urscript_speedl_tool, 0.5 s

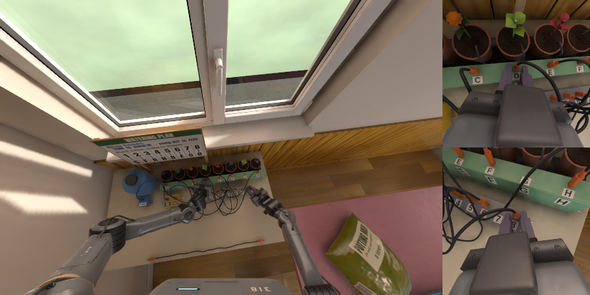R 179 961 135, -42 73 54, 79 0 61, 21. L -97 935 184, 9 76 65, 99 -2 -12, 20. Base. Head 0 66. Camera 1016, 0 91 41, 100 0 0

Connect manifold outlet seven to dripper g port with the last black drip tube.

speedl(in_tool([0.014, 0.000, -0.058, 0.02, -0.02, -0.03]), a=5) # right
rq_move(199) # right
speedl(in_tool([0.016, 0.000, -0.070, -0.01, -0.02, 0.04]), a=5) # left
rq_move(200) # left
set_base([0.000, 0.000, 0.000])
set_head([0.00, 0.00])
